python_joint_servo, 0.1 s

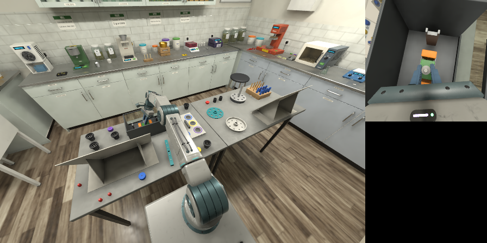R joints 3 76 11 36 16 77 70, 749 99 929, -13 44 -89, 96 27 0, 21. Torso joints 608. Base. Camera -3 116 1622, 64 -30 -71, -42 -91 0
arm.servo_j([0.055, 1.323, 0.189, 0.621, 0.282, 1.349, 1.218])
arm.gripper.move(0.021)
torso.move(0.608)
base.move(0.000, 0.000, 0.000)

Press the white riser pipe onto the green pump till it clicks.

arm.servo_j([0.053, 1.339, 0.189, 0.604, 0.282, 1.352, 1.218])
arm.gripper.move(0.010)
